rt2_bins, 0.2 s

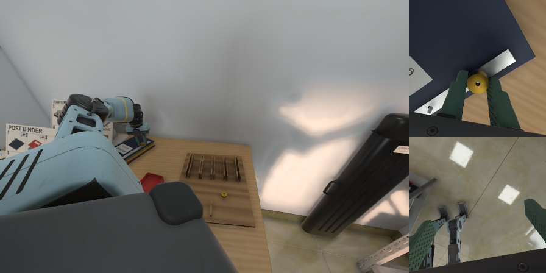R 471 -372 308, 0 0 -100, 0 -100 0, 110. L 226 836 61, 1 0 -100, 92 -39 1, 25. Base. Head 56 33. Camera 162 74 536, 47 70 -54, 83 -56 0

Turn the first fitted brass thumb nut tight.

0 128 128 128 128 128 128 0 128 128 128 128 128 128 167 128 128 128 128 128
